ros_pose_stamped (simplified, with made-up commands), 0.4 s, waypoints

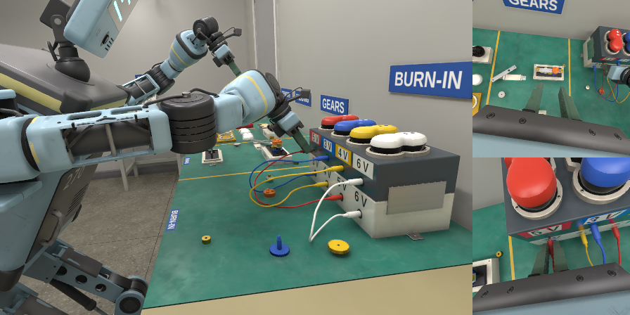R 709 57 111, 55 -1 -83, -1 -100 1, 11. L 569 353 316, 53 -9 -84, -16 -99 0, 31. Base. Camera 448 -706 333, 7 96 -29, 99 -10 -8
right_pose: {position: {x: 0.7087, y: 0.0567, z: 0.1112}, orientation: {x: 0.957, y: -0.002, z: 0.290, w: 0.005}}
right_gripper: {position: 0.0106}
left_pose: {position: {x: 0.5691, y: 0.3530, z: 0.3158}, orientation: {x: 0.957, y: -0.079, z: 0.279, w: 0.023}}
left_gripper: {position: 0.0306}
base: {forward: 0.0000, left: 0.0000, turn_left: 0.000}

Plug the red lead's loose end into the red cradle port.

right_pose: {position: {x: 0.7189, y: 0.0577, z: 0.1112}, orientation: {x: 0.957, y: -0.002, z: 0.290, w: 0.005}}
right_gripper: {position: 0.0000}
left_pose: {position: {x: 0.5695, y: 0.3521, z: 0.3158}, orientation: {x: 0.957, y: -0.079, z: 0.279, w: 0.023}}
base: {forward: 0.0000, left: -0.0002, turn_left: 0.000}
